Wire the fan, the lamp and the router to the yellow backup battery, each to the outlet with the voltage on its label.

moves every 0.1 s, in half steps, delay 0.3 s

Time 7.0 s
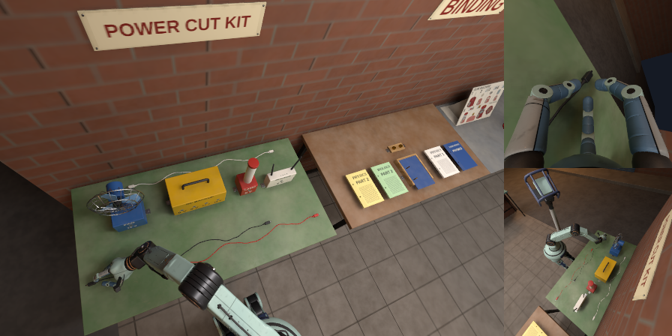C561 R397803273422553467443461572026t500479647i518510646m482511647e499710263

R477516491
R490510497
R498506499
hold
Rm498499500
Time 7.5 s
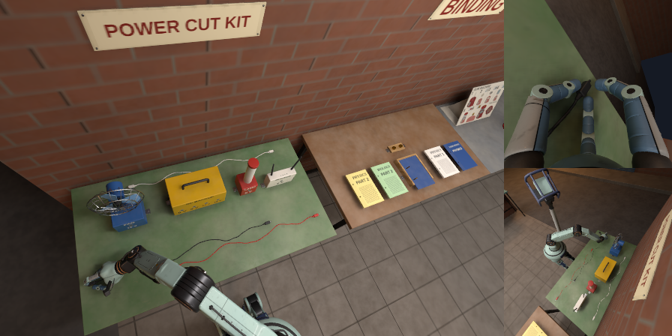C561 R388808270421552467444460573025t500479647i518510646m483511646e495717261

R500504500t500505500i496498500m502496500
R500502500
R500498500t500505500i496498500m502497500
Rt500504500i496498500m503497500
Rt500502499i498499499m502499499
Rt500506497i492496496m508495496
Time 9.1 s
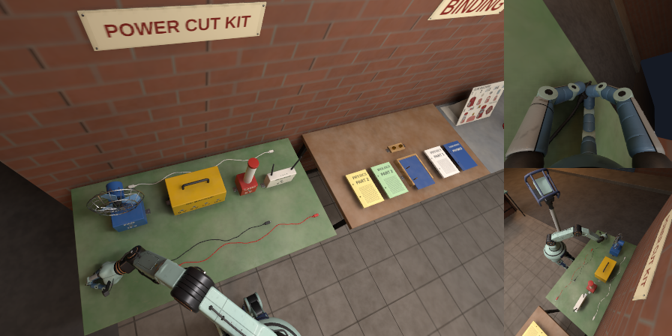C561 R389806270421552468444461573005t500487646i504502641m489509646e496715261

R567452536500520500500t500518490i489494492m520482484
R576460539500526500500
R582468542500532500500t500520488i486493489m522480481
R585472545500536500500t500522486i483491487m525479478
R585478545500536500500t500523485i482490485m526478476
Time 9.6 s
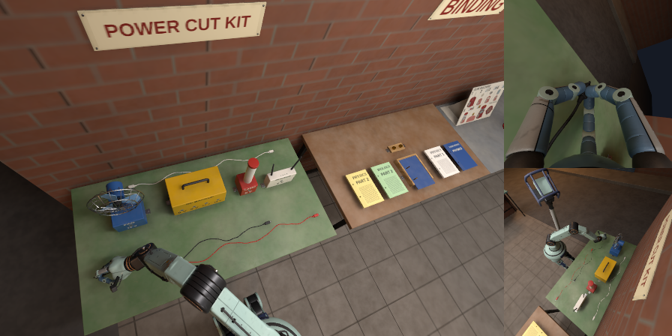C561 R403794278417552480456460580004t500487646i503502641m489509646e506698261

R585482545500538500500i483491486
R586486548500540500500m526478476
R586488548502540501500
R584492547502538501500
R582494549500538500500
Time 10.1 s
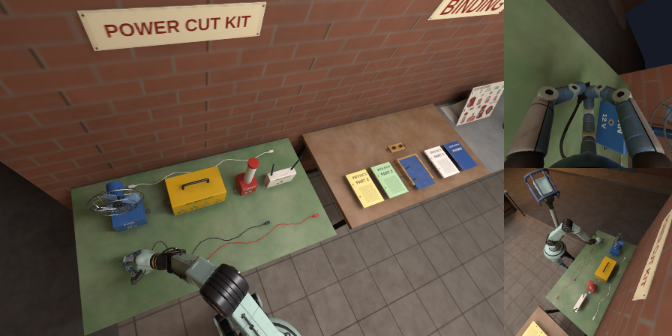C561 R427788292415551510487460591003t500488645i502502641m489508645e519683259

R583496551500540500500m526477475
R585496552502540501500
R583500553502540501500
R581502552502540501500
R580506554502540501500
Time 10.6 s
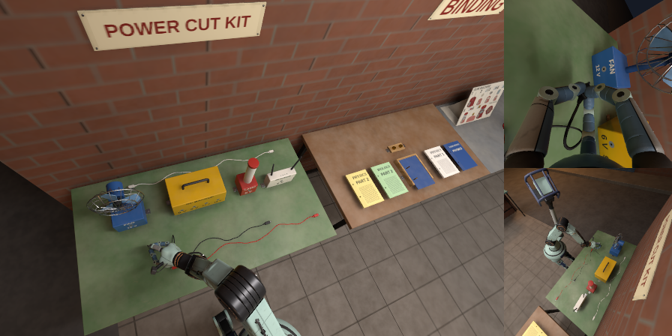C561 R451786306424551540520460589003t500488645i502502641m489508645e528676258

R579508558502540501500t500523485i484492487m525476475
R576512561502540501500
R574516563502540501500
R566520567502540501500
R557526570502536501500
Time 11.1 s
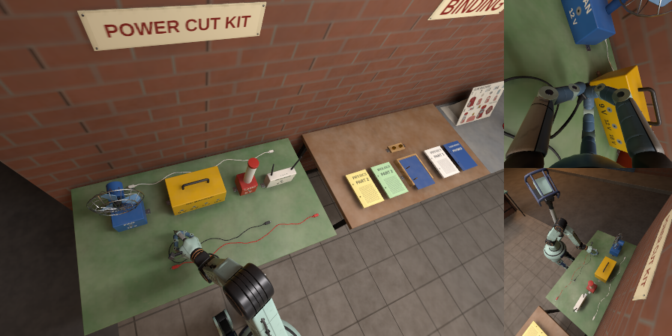C561 R474788322442550565551460576003t500488645i502502641m489508645e532676260

R539530567502528501500t499524485i485492488m526475475
R522530562500522500500
R505526549500516500500
R496518534
R494508519t499522486i488495491m523476478
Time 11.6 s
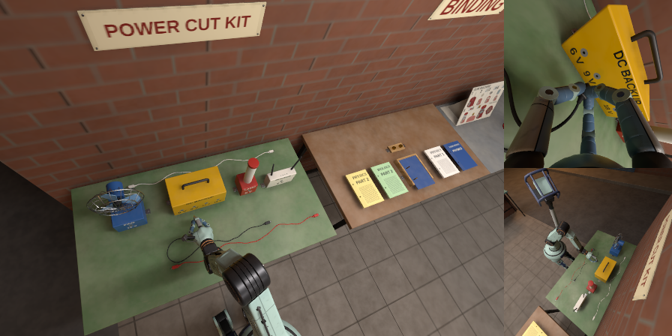C561 R488795340464549579571460558003t500488645i502502641m489508645e530683268

Rt499517490i494498496m517479484
Rt499517490m518478483
Rt499518490
Ri499500500
Ri513507506
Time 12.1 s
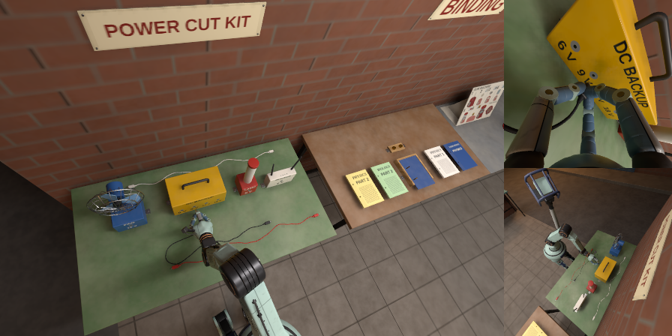C561 R488798345466549580573460555004t500487646i502502641m488508646e529686271

Ri514508507
Ri514508506
Ri503502501
Ri496498498
Rm517478483
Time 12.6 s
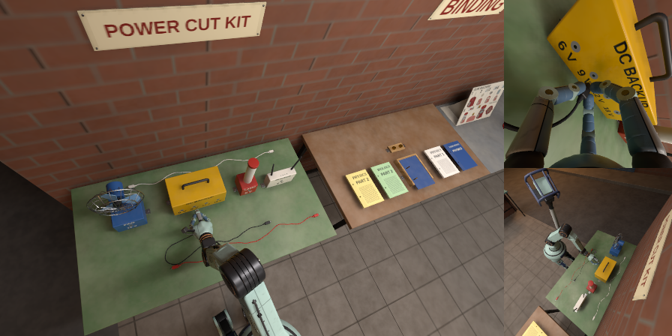C561 R487798345466549580573460555013t500487646i515509647m488508645e528686271

hold
hold
hold
R496500505502502501500
R493500509504504501500
R493500510
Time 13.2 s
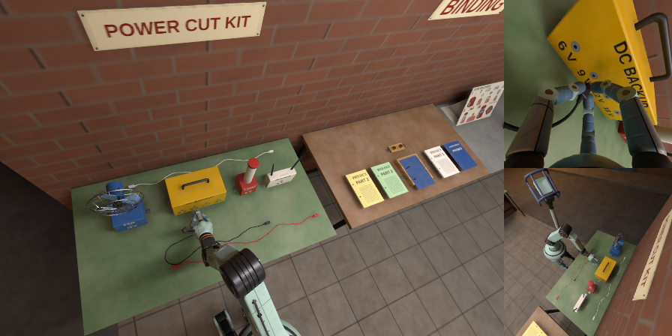C561 R487798345466549580573460555010t500487646i511507645m489508645e528686271

R493498509502502501500
R495498509502502501500
R495500509
R498502508
R498500508
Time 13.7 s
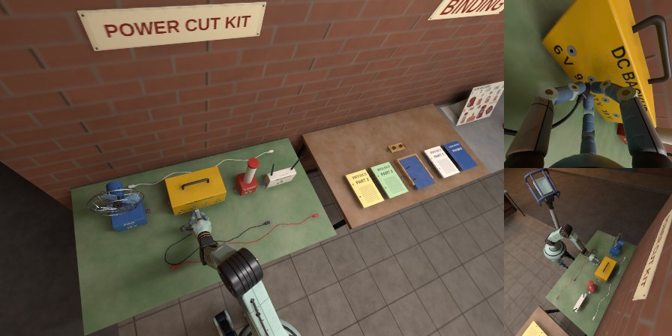C561 R486797347468547582575459552010t500487646i511507645m489508645e527687271

R497500510
R495502509
R495502511
R496502513
R496502513
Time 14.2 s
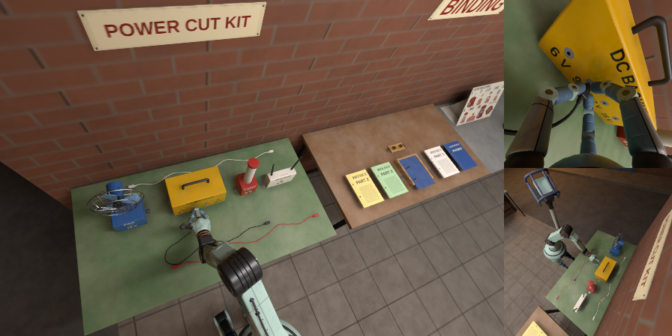C561 R485798349468547582575459552010t500487646i511507645m489507645e527688272

R494500515
R493500517
R494500519
hold
R497502512
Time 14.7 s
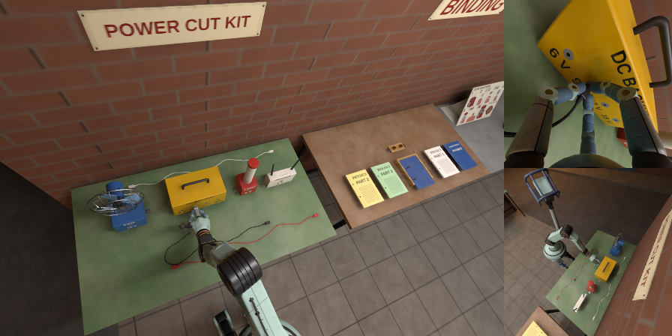C561 R485798350468547582574459553010t500487646i511507645m488507645e527689272

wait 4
R498502506
R499500502
R501500498
R501500496
hold
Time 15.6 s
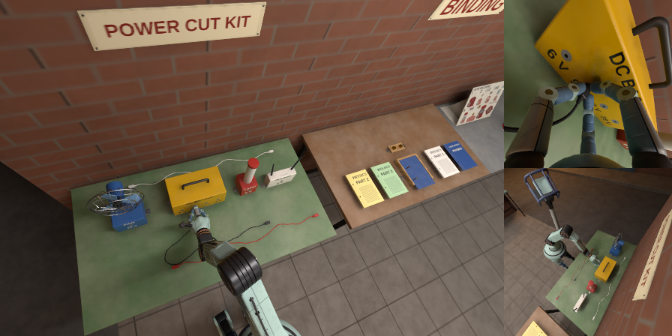C561 R484798351468547582574459553010t500487646i511507645m489508645e527689272

hold
Rt500509495m510490493
R500500500t500499500m500499500
Rt500498500i502501500m498501500
R501500498t500496500i504502500m496501500
R501498496t500497500
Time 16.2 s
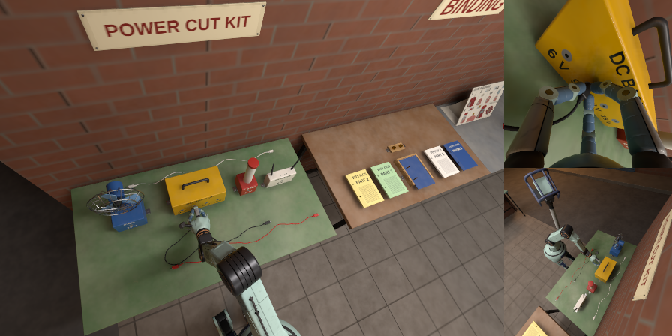C561 R484798350468546582575459552011t500487646i511507645m489509645e527689272

R504494493
R512484481t500498500
R520474468t500498501i502501501m499500501
R529468463500506500500t500497500i503501501m498500501
R540466464500514500500t500498500i503501501
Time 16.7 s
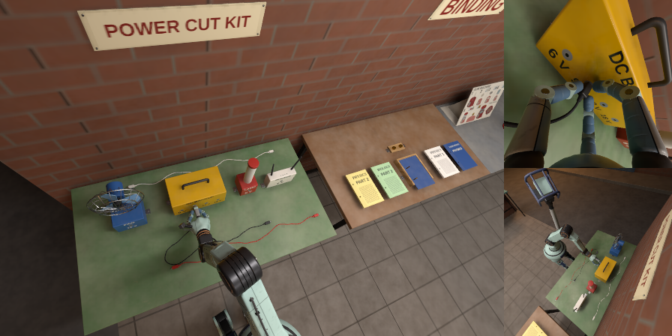C561 R485797349468546582575459552019t500483646i515509645m485510645e528687271

R548470470498526499500i502501501
R553474476498536499500
R557478481499538498500
R560482486499540498500
R563488489498540499500m499501501
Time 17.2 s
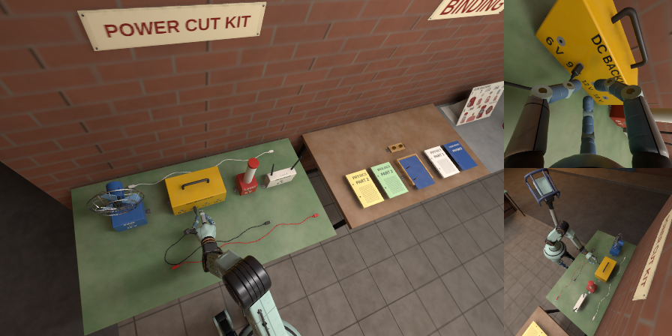C561 R496788340479547586581459542024t500480646i518510646m483510646e531677262

R562492493498540499500
R564496495498542499500
R563500497498540499500
R565502500498540499500
R566504500498540499500
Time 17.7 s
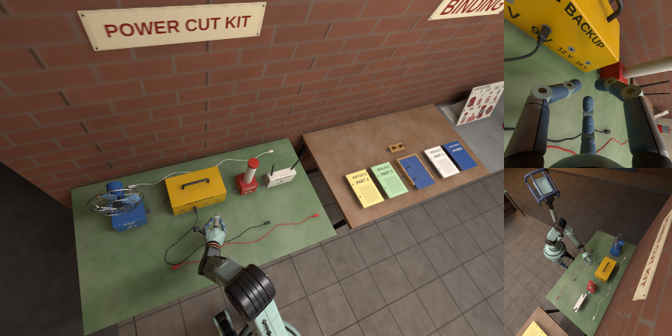C561 R514784336511549587591460511025t500480646i518510647m482511647e532674258

R564506502498540499500
R564510502498540499500
R562512503498540499500
R563514504500540500500
R563516506500540500500
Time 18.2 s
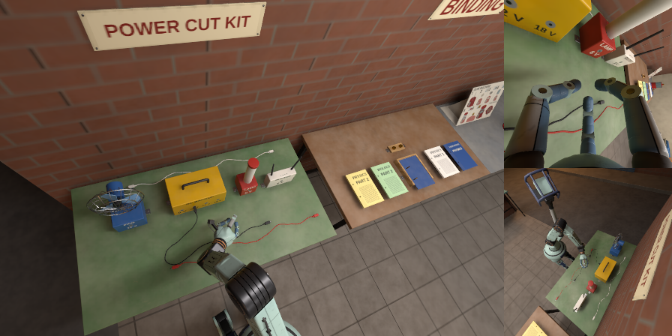C561 R533785336541550576589460478025t500480646i518510647m482511647e533676262

R561518505499538502500
R559524505498538501500
R559528506498538499500
R554536507500538500500
R546540507499536502500
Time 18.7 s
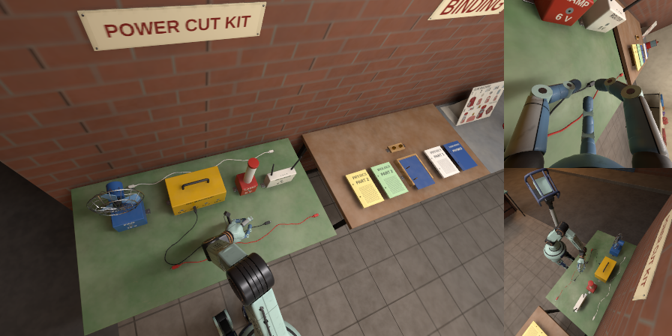C561 R551790337565552555575461447025t500480646i518510647m482511647e534682270

R532538505499526502500
R518530503500512500500
R508518500
hold
R500500500500500500500
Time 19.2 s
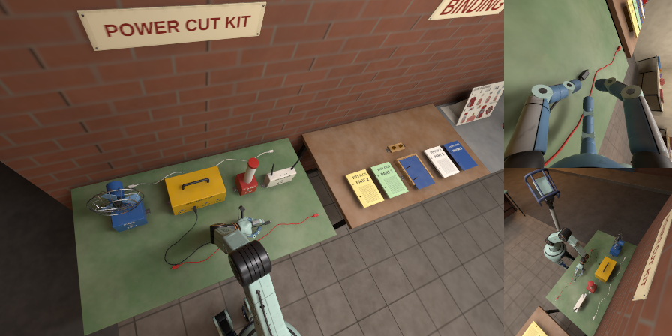C561 R563800338578553533557461428025t500480646i518510647m482511647e534692280

hold
R503502503
R516508509
R531514515
R539520517
R539522517
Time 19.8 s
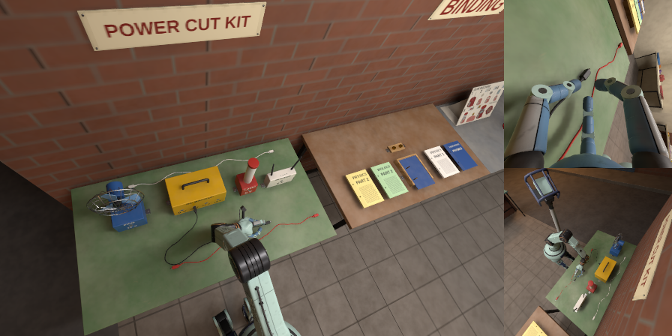C561 R565802338579553532556460427025t500480646i518510647m482511647e535693281

R530522513
R519518507
R512510503
hold
Rm499499500
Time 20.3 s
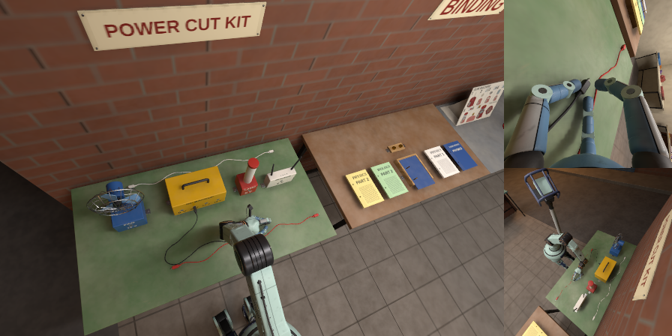C561 R574807342579553532556460427025t500480646i518510647m482511647e538697286

hold
Rt500504501i496498500m504496500
R498498499m504497500
Rt500504500i495497500m504497500
R500498500t500501499i499499499m501499499
Rt500506497i493496496m507496496
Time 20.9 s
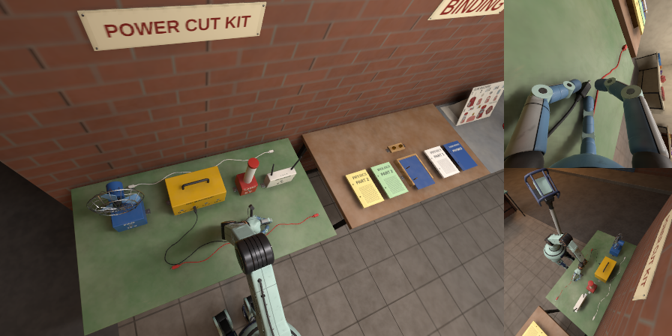C561 R575808343579553532556460427021t500481647i516509647m484509647e539697286

Rt500511495i488493493m513492493
Rt500513494i485492492m516490491
Ri490494494
Ri495497497m511488492
Rt500509496i498499499m509489494
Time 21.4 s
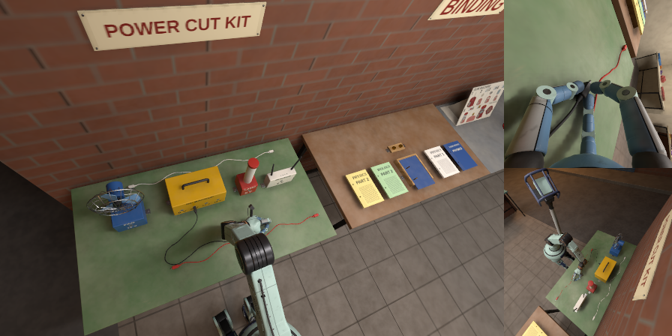C561 R575807343579553532556460427007t500486646i506503642m490509645e539697286

Rt500507497i500501500m506490495
R499498502t500509496i497499499m509488494
R501486502t500515492i491495494m516484488
R503472503500498500500t500517491i489494492m518483486
R509460505500488500500t500518490i488494492m519482485
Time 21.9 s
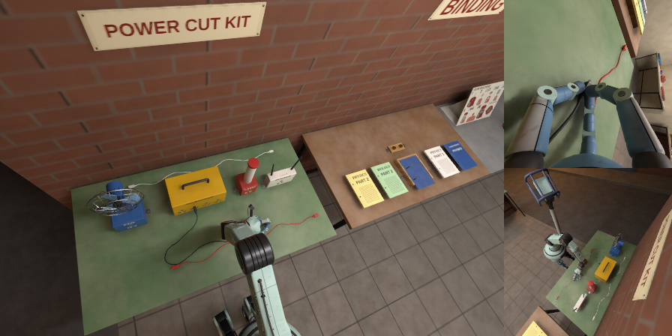C561 R575807343579553532556460427005t500486646i504502641m490509646e539697286

R514456510500478500500i490495493
R518456516500470500500m518482485
R524460519502464501500
R527466520502464501500
R529470523501462498500
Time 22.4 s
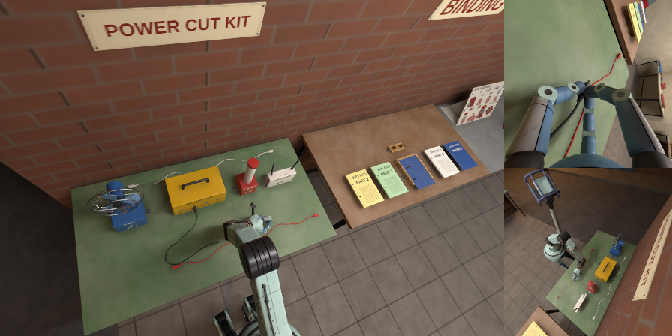C561 R577798345574553541564460435003t500486646i502501640m490508646e544687280

R532474528501462498500
R533478530502462501500t500519489i489495492m519480483
R534482533502460501500
R534486533502462501500t500522488i487493490m522479480
R536490535502462501500t500524486i485492488m525478477
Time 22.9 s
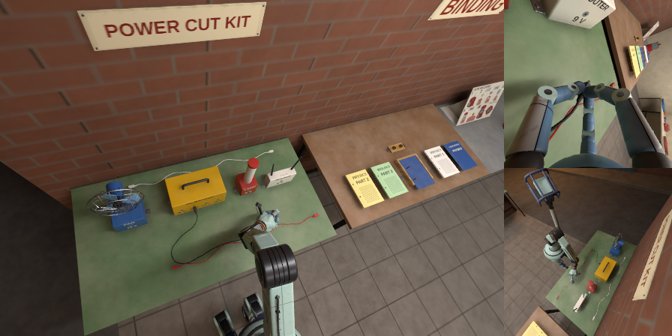C561 R584789352556552565583460461003t500486646i502501640m489507646e555678274

R535494537502460501500t500525485i484491487m527477476
R535500539502460501500m526477475
R532502540502460501500i485492487
R530506542502460501500
R527512543502460501500
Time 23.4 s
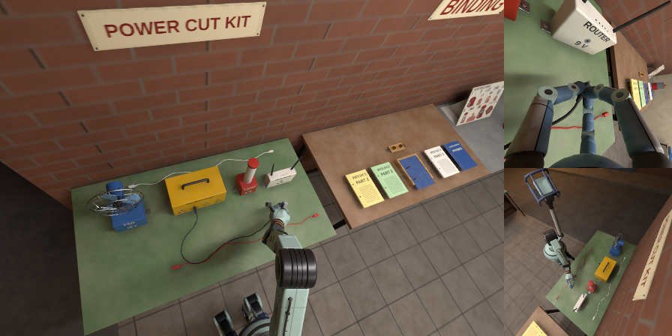C561 R593786362529551581591460493002t500486646i501500640m489507646e568677275

R523516542502460501500
R519518543502460501500t499525484i486492488m527476475
R514520546501460502500
R510524546501460502500
R503526547502462501500
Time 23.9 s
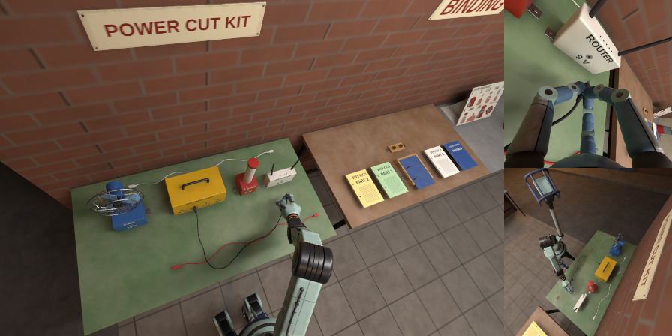C561 R600789373498550587588459526002t500486646i500500640m489507646e582684281

R497524545502466501500
R493522538501476502500t499525484i487493489m527476474
R492518529501488502500
R493508517t499521488i493496495m521478481
Rt499519490i496498497m518479484
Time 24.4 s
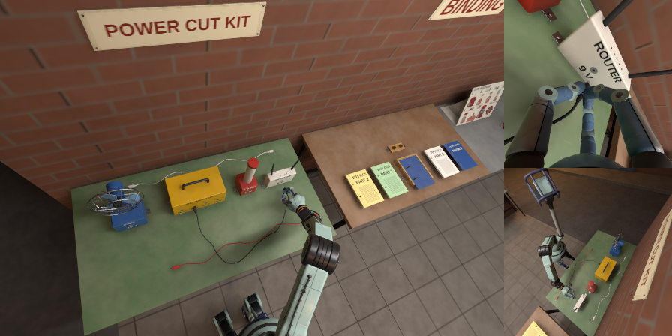C561 R600796385469549581574460553002t500486646i500500640m489507646e593698289

Rt499519489m519479483
R500500500t499520489
Ri509505506
Ri515509508
Ri515509508
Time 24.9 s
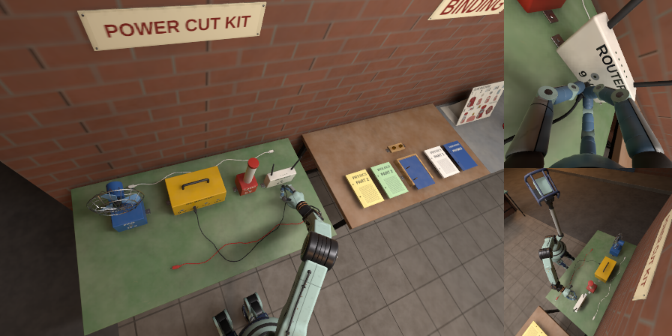C561 R599798388466549580573460555003t500486646i501501640m489507646e593700290

Ri509505504m518477483
Ri499499500
Ri495497498
hold
hold
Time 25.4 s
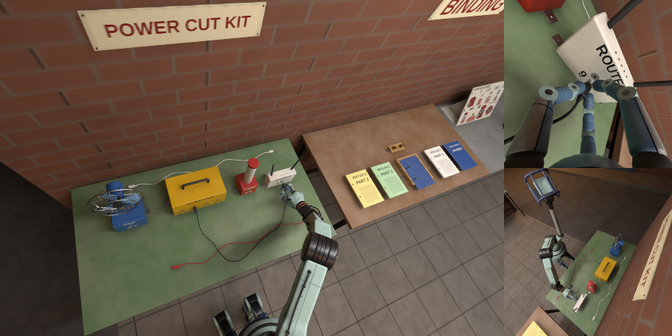C561 R599798388466549581573460555014t500487646i515509648m489507646e593700290

hold
hold
R498500506
R499498512502502501500
R499498512
R497500512502502501500
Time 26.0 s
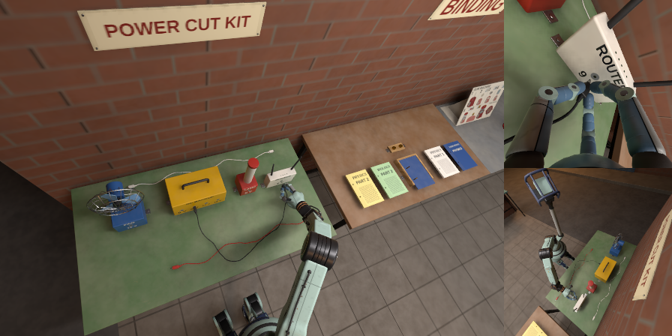C561 R599797389466549581573460555010t500487646i511506646m489507646e593700291

R497500510
R497500510
R497500510
R498500508
R495500509
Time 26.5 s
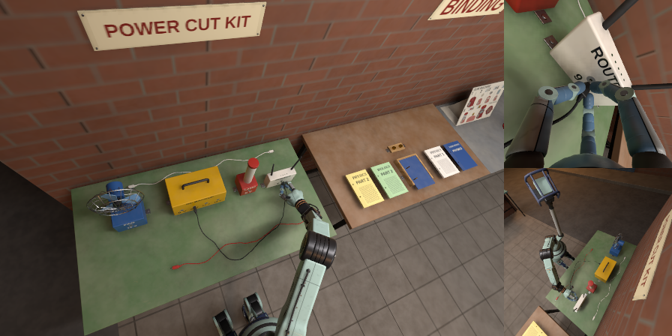C561 R598797392467547582574459553010t500487646i511506646m489507646e592701292

R495502511
R497502512
R496502513
R494502515
R493502517
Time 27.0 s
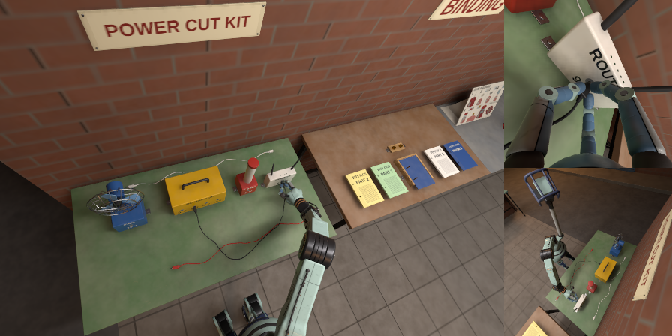C561 R598797393467548582574460553010t500487646i511506646m489507646e592702292

R493502519
R493502519
hold
R494504513
hold
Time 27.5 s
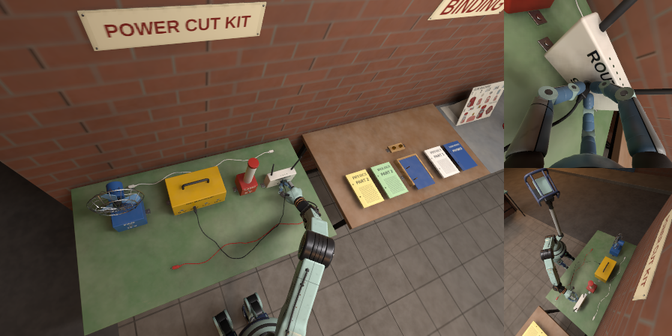C561 R597797395467548582574460554010t500487646i511506646m489507646e592703292

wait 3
R496502507
R498502501
R501502498
R501500496
hold
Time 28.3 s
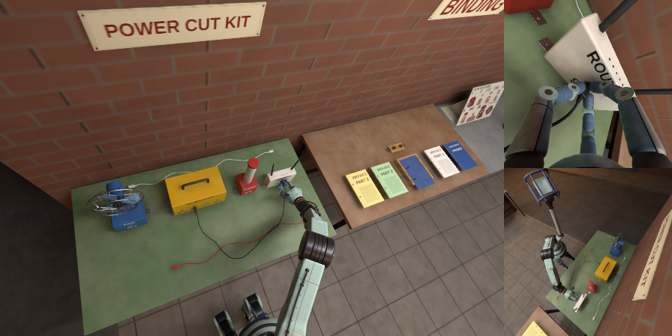C561 R597797394467548582574459553010t500487646i511506646m489507646e591702292

hold
Rt500510495m511490493
Rt500501500m501500500
Rt500498500i502501500m498501500
Rt500496500i504502500m496501500
R501500498t500494499i507504500m494501499
R504496493t500494500m494501500
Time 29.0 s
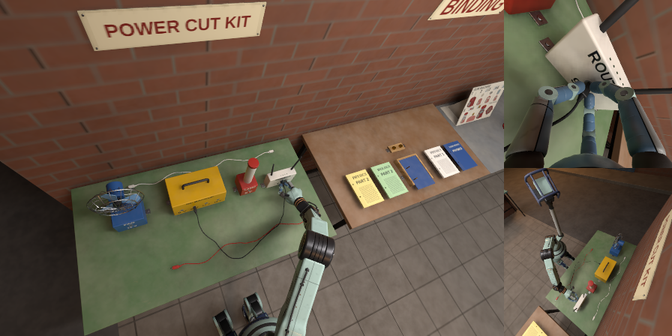C561 R597797394467547582574459553012t500485647i511506646m488510647e592702292

R507486481t500497500
R512476472
R516474467498506499500
R516474465498514499500
R514474465500524500500
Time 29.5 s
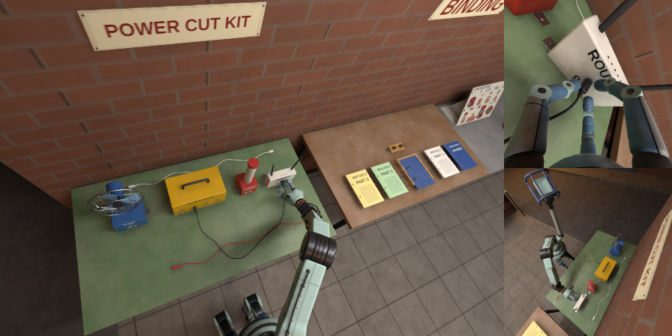C561 R599794390467547582574459553025t500479646i517510646m482511646e592698290

R516474465498534499500
R516478465498538499500
R519482464498538499500
R523484465498538499500
R523486465499538498500
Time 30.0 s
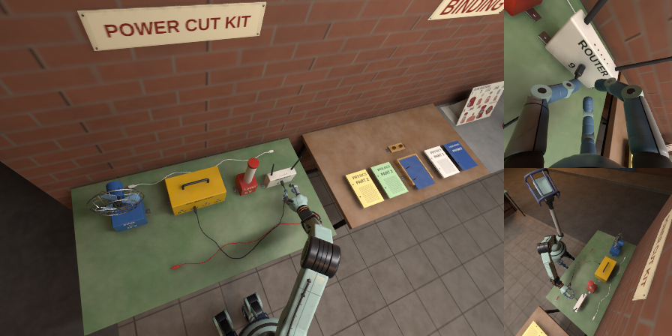C561 R604787381488548587585460534026t500479646i518510646m482511646e587686282

R523490463496540499500
R525494465496540499500
R526496466498540499500
R526500466498540499500
R528506467498540499500
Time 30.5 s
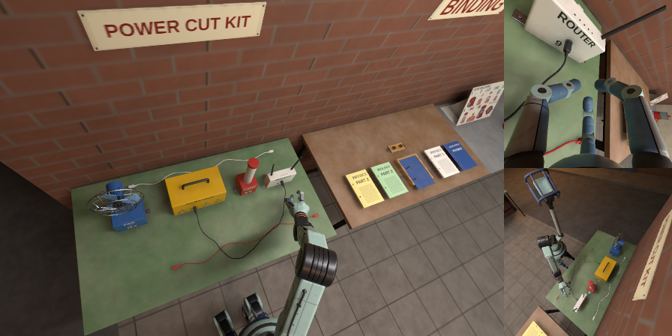C561 R612784370520550584592460502026t500479646i518510646m482511646e579679277

R528508468498540499500
R530510469498540499500
R529514471498540499500
R529520473498540499500
R526524474498540499500
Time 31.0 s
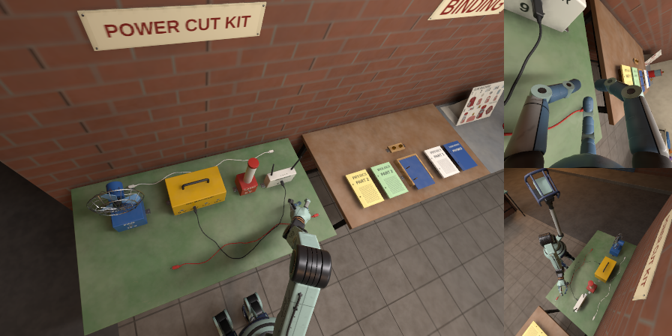C561 R620786361548551571587460470026t500479646i518510646m482511646e574678276

R525528478498540499500
R524530482500540500500
R523536486500538500500
R520540489498536499500
R514538494498526499500
